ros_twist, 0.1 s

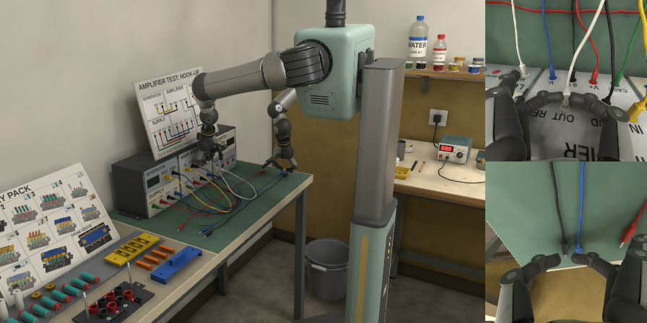R 366 -324 30, 7 -25 -97, 100 -5 8, 14, tips 0 -17 129, 23 100 131, 0 15 130, -23 100 131. L 618 -66 118, 22 -16 -96, 12 98 -14, 5, tips 0 13 128, 23 -77 145, 0 -10 131, -23 -77 145. Base. Camera -407 1434 815, 46 -81 -36, -88 -48 -3

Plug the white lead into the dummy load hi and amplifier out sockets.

right_twist: {linear: {x: 0.004, y: -0.004, z: 0.001}, angular: {x: 0.00, y: 0.00, z: 0.00}}
right_gripper: {position: 0.014}
right_thumb: {thumb_x: 0.000, thumb_y: 0.000, thumb_z: 0.000}
right_index: {index_x: 0.000, index_y: 0.000, index_z: 0.000}
right_middle: {middle_x: 0.000, middle_y: 0.000, middle_z: 0.000}
right_ring: {ring_x: 0.000, ring_y: 0.000, ring_z: 0.000}
left_twist: {linear: {x: 0.000, y: 0.000, z: 0.000}, angular: {x: 0.00, y: 0.00, z: 0.00}}
left_gripper: {position: 0.000}
left_thumb: {thumb_x: 0.000, thumb_y: -0.020, thumb_z: -0.015}
left_index: {index_x: 0.000, index_y: 0.000, index_z: 0.000}
left_middle: {middle_x: 0.000, middle_y: 0.025, middle_z: -0.025}
left_ring: {ring_x: 0.000, ring_y: 0.000, ring_z: 0.000}
cmd_vel: {linear: {x: 0.000, y: 0.000}, angular: {z: 0.00}}
